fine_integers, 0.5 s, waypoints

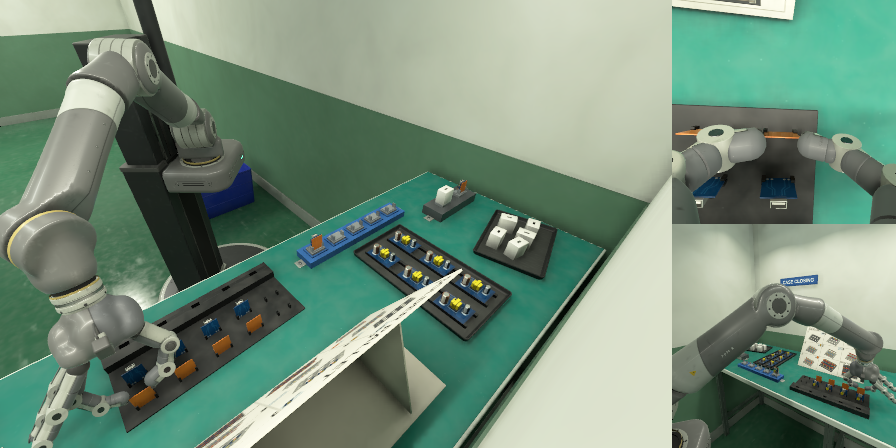R 205 -758 43, 23 -30 -92, -74 -67 3, 24, tips 0 -27 159, 30 125 157, 0 21 161, -30 125 157. Base. Camera 530 -987 564, 0 80 -61, 100 0 0
20471,-75808,4338,26640,-11738,5061,2450,0,-2668,15874,3035,12459,15714,0,2112,16071,-3034,12457,15698,0,0,0

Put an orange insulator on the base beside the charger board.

20903,-75321,10037,26642,-11738,5058,950,0,-2374,15700,3034,11001,16861,0,1477,15811,-3034,11021,16833,-1,-1,0
